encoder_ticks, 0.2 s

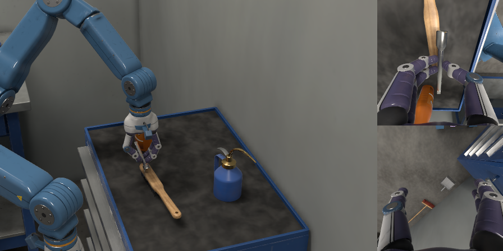R joints 135 0 59 0 -74 -90, 660 -225 1114, 0 0 -100, 0 100 0, 126, tips 0 -75 146, 12 74 147, -12 74 147. L joints 160 32 109 -40 -53 57, 486 362 1042, 0 2 -100, -73 -68 -2, 6, tips 0 12 144, 12 -11 146, -12 -11 146. Torso joints 746. Camera 1246 -903 2034, -38 77 -52, 90 44 1
3580,2048,2725,2048,1202,1024,126,0,-75,146,12,74,147,-12,74,147,3865,2417,3291,1589,1444,2693,6,0,12,144,12,-11,146,-12,-11,146,746

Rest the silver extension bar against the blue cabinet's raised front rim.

3580,2048,2724,2048,1202,1024,126,0,-75,146,12,74,147,-12,74,147,3859,2338,3370,1652,1529,2730,0,0,0,139,12,-1,142,-12,-2,142,746
